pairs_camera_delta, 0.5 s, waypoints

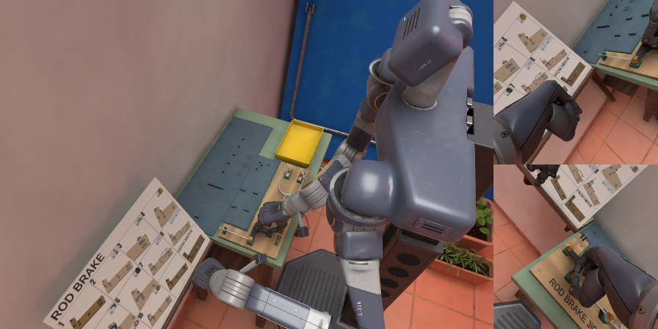R 72 219 1099, -2 64 77, -100 -9 4, 0, tips 17 35 106, 19 56 109, 6 45 70, -10 42 62, -21 40 56. L -86 333 950, 1 65 76, 66 57 -49, 0, tips 21 -44 80, 18 -47 124, 6 -44 74, -10 -40 66, -22 -39 60. Base. Camera 1005, 0 -65 -76

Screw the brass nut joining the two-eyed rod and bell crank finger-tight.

R: position x=+0 y=+0 z=+0 grip=+5 thumb thumb_x=-2 thumb_y=-3 thumb_z=-1 index index_x=+1 index_y=+4 index_z=-1 middle middle_x=+0 middle_y=+0 middle_z=-1 ring ring_x=+0 ring_y=+0 ring_z=+0 little little_x=+0 little_y=+0 little_z=+0 | L: position x=+0 y=+0 z=+0 thumb thumb_x=+0 thumb_y=+0 thumb_z=+0 index index_x=+0 index_y=-1 index_z=+0 middle middle_x=+0 middle_y=+0 middle_z=+0 ring ring_x=+0 ring_y=+0 ring_z=+0 little little_x=+0 little_y=+0 little_z=+0 | base forward=+0 left=+0 turn_left=+0.0
